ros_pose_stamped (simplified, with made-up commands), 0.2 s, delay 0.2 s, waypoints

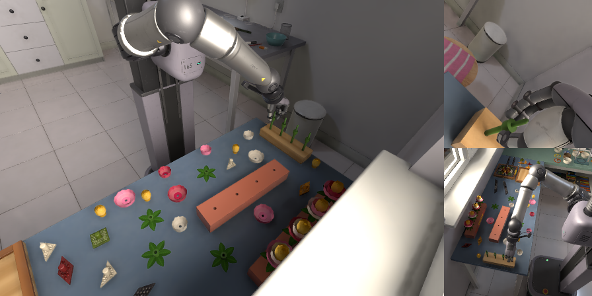R 385 162 87, 0 0 -100, 7 100 0, 15, tips 13 25 105, 20 53 105, 5 53 106, -8 34 56. Base. Camera 723 -423 549, -51 50 -70, 66 75 6
pose: {position: {x: 0.3855, y: 0.1624, z: 0.0870}, orientation: {x: -0.035, y: -0.999, z: -0.002, w: 0.000}}
gripper: {position: 0.0154}
thumb: {thumb_x: 0.0130, thumb_y: 0.0249, thumb_z: 0.1046}
index: {index_x: 0.0198, index_y: 0.0529, index_z: 0.1055}
middle: {middle_x: 0.0051, middle_y: 0.0528, middle_z: 0.1055}
ring: {ring_x: -0.0084, ring_y: 0.0337, ring_z: 0.0555}
base: {forward: 0.0000, left: 0.0000, turn_left: 0.000}

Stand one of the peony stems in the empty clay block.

pose: {position: {x: 0.3859, y: 0.1629, z: 0.0956}, orientation: {x: -0.035, y: -0.999, z: -0.002, w: 0.000}}
gripper: {position: 0.0000}
thumb: {thumb_x: 0.0130, thumb_y: 0.0299, thumb_z: 0.1046}
index: {index_x: 0.0198, index_y: 0.0479, index_z: 0.1055}
middle: {middle_x: 0.0052, middle_y: 0.0482, middle_z: 0.1048}
ring: {ring_x: -0.0077, ring_y: 0.0337, ring_z: 0.0556}
base: {forward: -0.0001, left: -0.0003, turn_left: 0.000}
